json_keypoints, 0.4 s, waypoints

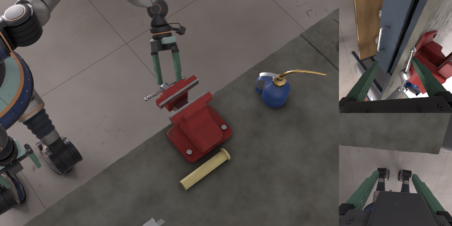R 411 8 999, 0 0 -100, 0 -100 0, 80. L 336 534 821, 73 -37 -58, 68 36 63, 80. Camera 1016 77 2232, -37 25 -90, 60 80 -3
{"right": {"points": [410.5, 7.9, 1119.2, 410.7, 58.3, 999.4, 410.6, -41.7, 999.1]}, "left": {"points": [248.5, 577.4, 890.9, 370.1, 551.5, 853.1, 301.7, 515.6, 789.6]}}

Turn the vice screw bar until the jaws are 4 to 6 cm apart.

{"right": {"points": [410.7, 8.9, 1119.1, 410.7, 59.1, 999.2, 410.7, -40.9, 999.1]}, "left": {"points": [244.8, 515.3, 827.3, 366.4, 492.9, 787.3, 297.9, 455.5, 724.8]}}
